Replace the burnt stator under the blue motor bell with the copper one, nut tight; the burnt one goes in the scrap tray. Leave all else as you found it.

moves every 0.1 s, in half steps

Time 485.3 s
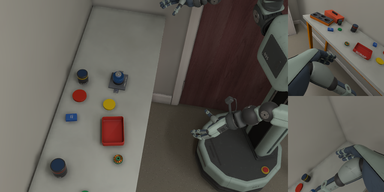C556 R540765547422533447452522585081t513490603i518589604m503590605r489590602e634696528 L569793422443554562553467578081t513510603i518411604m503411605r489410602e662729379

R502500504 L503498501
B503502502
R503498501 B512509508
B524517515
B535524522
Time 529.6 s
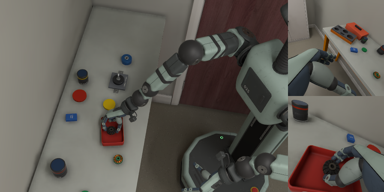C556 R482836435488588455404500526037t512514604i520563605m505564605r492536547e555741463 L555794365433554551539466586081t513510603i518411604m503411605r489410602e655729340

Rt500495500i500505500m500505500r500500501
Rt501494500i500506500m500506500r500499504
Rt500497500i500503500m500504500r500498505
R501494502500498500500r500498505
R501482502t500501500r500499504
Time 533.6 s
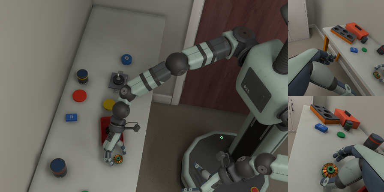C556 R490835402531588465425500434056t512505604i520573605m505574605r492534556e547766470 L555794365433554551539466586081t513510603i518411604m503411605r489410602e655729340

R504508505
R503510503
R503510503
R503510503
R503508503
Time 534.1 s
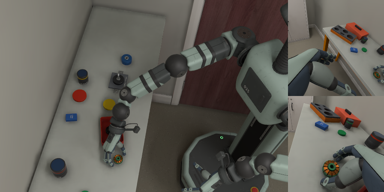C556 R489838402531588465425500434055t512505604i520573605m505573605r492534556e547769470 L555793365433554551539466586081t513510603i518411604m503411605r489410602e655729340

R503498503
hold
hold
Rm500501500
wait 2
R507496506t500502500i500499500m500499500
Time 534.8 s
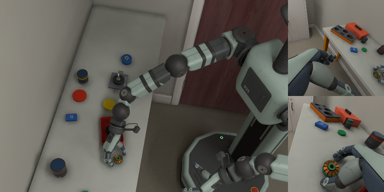C556 R490838402531588465425500434056t512505604i520573605m505574605r492534556e547770470 L555793365433554551539466586081t513510603i518411604m503411605r489410602e655729340

Rt500505500i500495500m500495500
R506496504t500505500
Rt500505500i500495500m500495500
Rt500505500i500495500m500495500
Ri500495500m500495500
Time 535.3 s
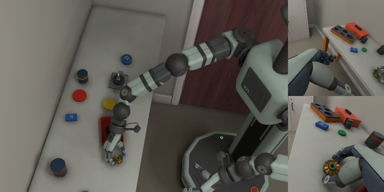C556 R490837402531588465425500434042t512512604i520566605m505567605r492534556e547768470 L555793365433554551539466586081t513510603i518411604m503411605r489410602e655729340

Rt500504500i500495500m500495500
Rt500504500i500495500m500495500
Rt500504500i500495500m500495500
Rt500499500i500495500m500499500
Rt500504499i500499499m500499499
Rt501510498i499497499m500497498r500500498
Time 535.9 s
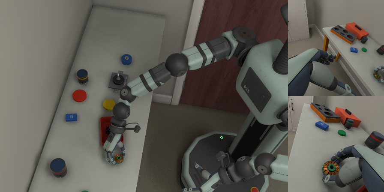C556 R490837402531588465425500434036t512514604i520561605m505562605r492534556e547768470 L555793365433554551539466586081t513510603i518411604m503411605r489410602e655729340

R504496505t501515497i499496499m500494498
R503482503t501513498i499495499r500500497
R502468506i500493499m500493499
R502456525500508500500r500500498
R503452549500520500500r500500498
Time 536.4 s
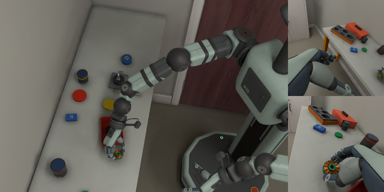C556 R490832405530588464423500436034t513515604i520561605m505562605r492534552e547759470 L555794365433554552539466586081t513510603i518411604m503411605r489410602e655729340

R503458570500528500500t501513498i499494499r500500498
R503470585500534500500
R501476591500536500500r500500498
R499478591502536499500
R501480591502536499500
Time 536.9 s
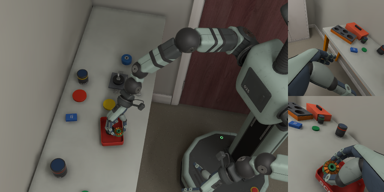C556 R489823429516588456406500466034t513515604i520561605m506562605r492534549e552736473 L555793365433554552539466586081t513510603i518411604m503411605r489410602e655729340

R501480591500538500500r500501498
R501480591500536500500
R502482588500536500500e516466513
R500484589502536499500
R501484586502536499500r500501499
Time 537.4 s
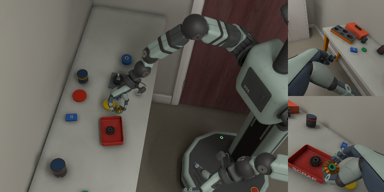C556 R489818453500588453400500501034t513515604i520561605m506562605r492535548e557724478 L555793365433554551539466586081t513510603i518411604m503411605r489410602e655729340

R500486589500538500500
R500488589500538500500
R500490589500536500500
R502492588500536500500
R502492588502536499500
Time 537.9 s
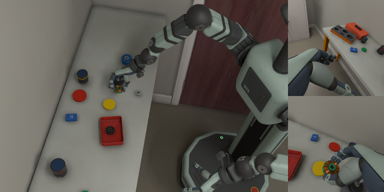C556 R488816477483588456407500536034t513515604i520561605m506562605r492536547e560718484 L555793366433554551539467586081t513510603i518411604m503411605r489410602e655729340

R501492586502536499500
R499492585501538502500
R500496584501536502500
R500502574500530500500e493508503
R501512560500524500500e488514498
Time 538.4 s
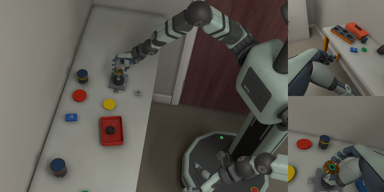C556 R488815498471588463422500562034t513515604i520561605m506562605r492536547e560717487 L555793366433554551539467586081t513510603i518411604m503411605r489410602e655729340

R501522534502516499500e483520501
R502528514e482522499
R502518504500502500500
hold
R503498501
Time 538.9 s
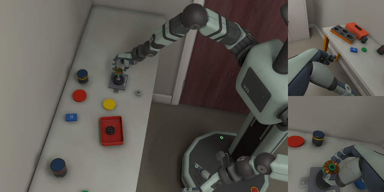C556 R487820502468588465427500568034t513515604i520561605m506562605r492536547e557720487 L555793366433554551539466586081t513510603i518411604m503411605r489410602e655729340

hold
hold
R498502501
R496506502
R499508503
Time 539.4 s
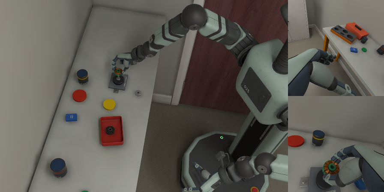C556 R487821503468588466426500568034t513515604i520561605m506562605r492536547e557721487 L555793365433554551539467586081t513510603i518411604m503411605r489410602e655729340

R501506502
R503506501
R503508501
R503510501
R501498502
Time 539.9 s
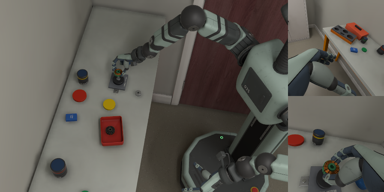C556 R487822503468588466426500568034t514515604i520561605m506561605r492536547e555722487 L555793365433554551539467586081t513510603i518411604m503411605r489410602e655729340

R501496502
Rt499513498r500501500
hold
hold
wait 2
R501502502
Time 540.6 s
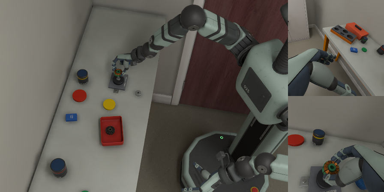C556 R487822502468588465426500568034t512515604i520561605m505561605r492537547e556722488 L555793365433554551539466586081t513510603i518411604m503411605r489410602e655729340

R501506502
R501508502
R501510502
R501498502
hold
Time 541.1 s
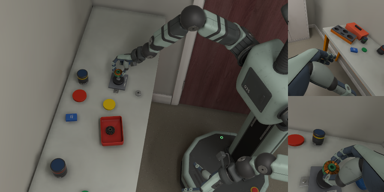C556 R487822502468588466426500568034t512515604i520561605m506561605r492537547e556722488 L555793365433554551539466586081t513510603i518411604m503411605r489410602e655729340

hold
hold
hold
hold
R502508504t501520495i499493498m499492497
R502518504t502524494i499491498m499490497
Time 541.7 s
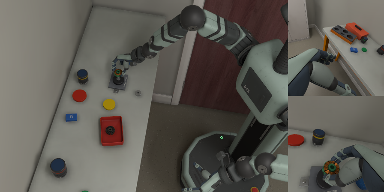C556 R487823502468588465426500568033t513515604i520560605m505561605r492537547e555722488 L555793365433554551539467586081t513510603i518411604m503411605r489410602e655729340

R503526503t502525494i499490498m499489497
R502532504
R501536502t499524494
R501536502
R501532502
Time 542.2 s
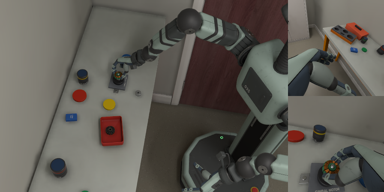C556 R487828502468588465426499568032t515515604i520560605m504560605r492537547e552727488 L555793365433554552539466586081t513510603i518411604m503411605r489410602e654729340

R501526502
R502524504t497524494
R502524504
hold
hold
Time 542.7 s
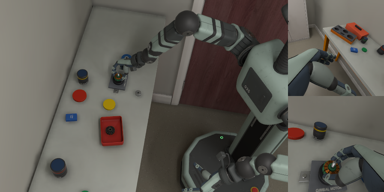C556 R487831502468588465426499568032t514515604i520560605m504560605r492537547e551729488 L555793365433554552539466586081t513510603i518411604m503411605r489410602e655729340

hold
R502514504t499529491i499488497m500488496
R502518504t500536487i498484496m500484495
R502518504t500537486m500484494
R502518504i498484495
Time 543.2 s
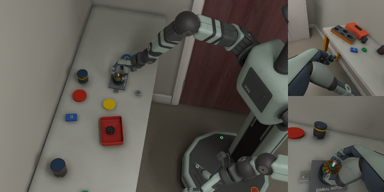C556 R487832502467588465426499568032t514516604i520559605m505560605r492537547e550730488 L555793365433554552539466586081t513510603i518411604m503411605r489410602e655729340

hold
R502518504
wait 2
R502514504t499520495i499492498m500492498
R502508504499502498500t500501500i500500501m500499500
R502504504t500499500i500501500m500501500
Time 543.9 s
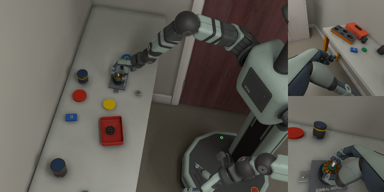C556 R487832503467588465427500568034t514514605i521560605m505561604r492537547e551730488 L555794365433554552539466586081t513510603i518411604m503411605r489410602e654729340

R503502501
R503498501t500501500i500501500m500501500
Rt499500500i500501500m500501500
Rt500496500i500505500m500505500
R501496502500498500500t499493500i499508500m500509501r500499504
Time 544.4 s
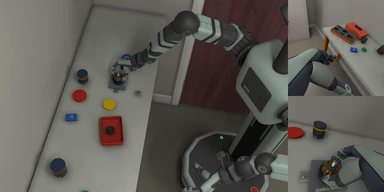C556 R487832503468588465427500568041t514511605i521563605m505564605r492537547e551729488 L555793365433554551539467586081t513510603i518411604m503411605r489410602e655729340

R501484502t499492500i499511500m500511501
R501472502t499495499m500507500r500499504
R503462501t500499500m500503500r500499504
R503456503r500499504
R507458517500504500500r500499504
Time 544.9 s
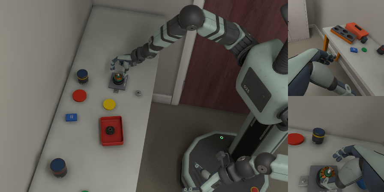C556 R487823503468588465427500568055t513505605i520573605m505573605r492535554e555723489 L555793365433554551539467586081t513510603i518411604m503411605r489410602e655729340

R512466534500508500500t500499500i500502500m500502500
R520484559500514500500t500497500i500503500m500503500
R527504582500520500500t500498500i500502500m500502500
R532518593500524500500t500496500i500504500m500504500
R531524591500522500500t500498500i500502500m500502500e483518531
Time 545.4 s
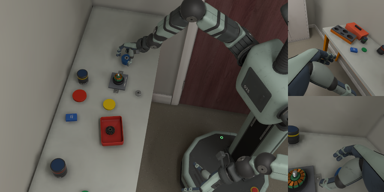C556 R493822520463588470438500578060t513503605i520576605m505576605r492534555e556720496 L555793366433554551539466586081t513510603i518411604m503411605r489410602e655729340

R525526576500518500500t500495500i500504500m500504500
R520528559500516500500m500503500
R515530535
R508526514
R503516503
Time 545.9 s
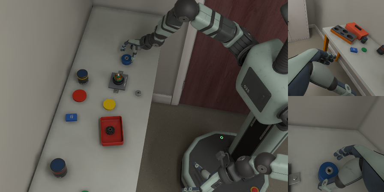C556 R497830534460588475446500584069t513498605i520579605m505580605r492534555e551726502 L555793366433554551539467586081t513510603i518411604m503411605r489410602e655729340

hold
R502500499500502500500
hold
R503498501
R503500501t500501500i500498500m500498500
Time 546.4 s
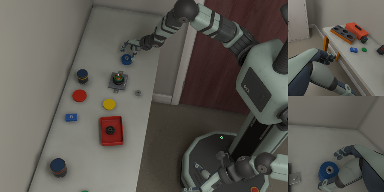C556 R497830534460588475447500585069t513498605i520579605m505580605r492534555e551727502 L555793366433554551539467586081t513510603i518411604m503411605r489410602e655729340

R502512504t500504500i500495500m500495500
R502524504
R501528502t500504500i500495500m500495500
R501526502t500504500i500495500m500495500
R503514501t500504500i500495500m500495500
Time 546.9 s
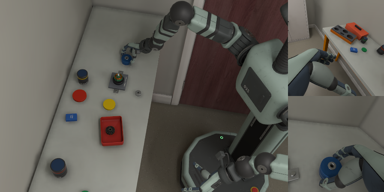C556 R497837534460588475447500585056t513504605i520572605m505573605r492534555e548731503 L555793366433554551539467586081t513510603i518411604m503411605r489410602e655729340

Rt500504500i500495500m500495500
Rt499504500i500495500m500495500
Rt499504500i500495500m500495500
Rt500504500i500495500m500495500
R500500500t501500500i500499500m500499500
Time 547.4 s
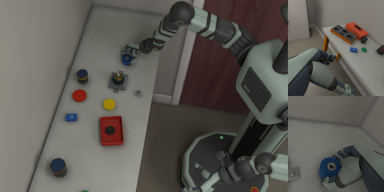C556 R497837534460588475447500585048t512507605i520567605m505567606r492534555e548732503 L555793366433554551539467586081t513510603i518411604m503411605r489410602e655729340

Rt501506500i499498500m500498499r500500499
Rt501512499i499496499m500496498r500500497
Rt500516498i499494499m500494498
Rt500515499m500494499
R503498501t500515499i500491499m500492499r500500498
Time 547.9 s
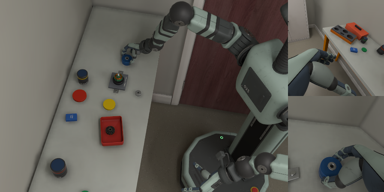C556 R497837534460588475447500585046t513509604i520567605m505567605r492534552e548732503 L555793366433554551539467586081t513510603i518411604m503411605r489410602e655729340

Rr500500498
R503492501r500500498
R503478501i499492499r500500498
R499462492500498500500
R494450474500492500500r500501498
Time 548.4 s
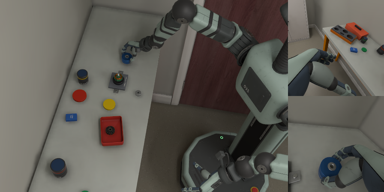C556 R496831533461588474446500584045t512508605i520566605m505566605r492534550e550728502 L555793366433554551539467586081t513510603i518411604m503411605r489410602e655729340

R487442453501488502500
R484440435500484500500
R479446422500480500500r500501498
R475456415500480500500
R476468417500480500500
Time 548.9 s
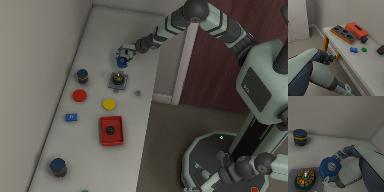C556 R491817513465588468433500574045t512508605i520566605m505566605r492536547e558718493 L555793365433554551539467586081t513510603i518411604m503411605r489410602e655729340

R479480424500480500500
R486498445500486500500
R494518474498494501500
R499520492498498501500
R500510500
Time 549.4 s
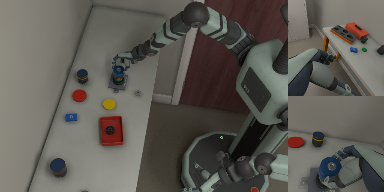C556 R488819502468588465427500568045t512508605i520566605m505566605r492536547e558719488 L555794366433554551539466586081t513510603i518411604m503411605r489410602e655729340

hold
hold
hold
R501500502
R498504505
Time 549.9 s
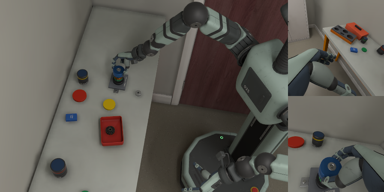C556 R488819502468588465427500568045t512508605i520566605m505566605r492536547e558719488 L555793365433554551539467586081t513510603i518411604m503411605r489410602e655729340

R498506505
R499508503
R501508502
R503508501
R503510501
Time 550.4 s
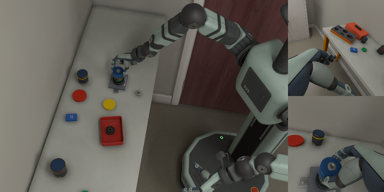C556 R487822503468588465427500568045t512508605i520566605m505566605r492536547e556721489 L555793366433554551539466586081t513510603i518411604m503411605r489410602e655729340

R503510501t502515498
R501508502e492512492
R501508502
R503510501
R503510501
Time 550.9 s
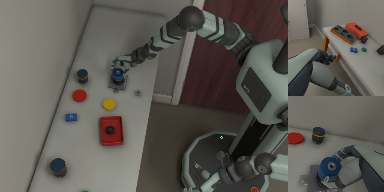C556 R487825503468588465427500568045t513508604i520566605m505566605r492536547e554724488 L555793365433554551539467586081t513510603i518411604m503411605r489410602e655729340

R503508501
R503510501
R503510501
R501508502
R501508502
